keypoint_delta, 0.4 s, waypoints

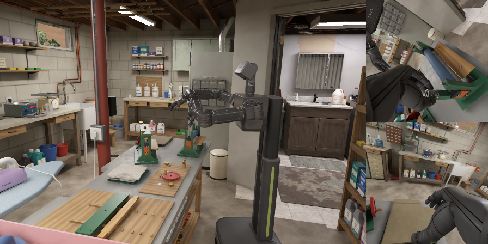R -73 356 2233, -35 88 -31, -75 -7 66, 64, tips 13 1 104, 18 77 106, 3 78 106, -10 78 102, -23 77 91. L 60 409 1884, -34 94 0, -17 -6 -98, 11, tips 12 -28 104, 20 -52 105, 5 -52 104, -9 -36 47, -18 -35 43. Base. Camera 667, 0 20 98, 100 -2 0

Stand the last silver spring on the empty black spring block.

R500500499497499504504500498t500500500i500500500m500500500r500500500l499503499 L494502519503502517502500495t501490496i499505499m500504498r500500500l500500500 B500500500
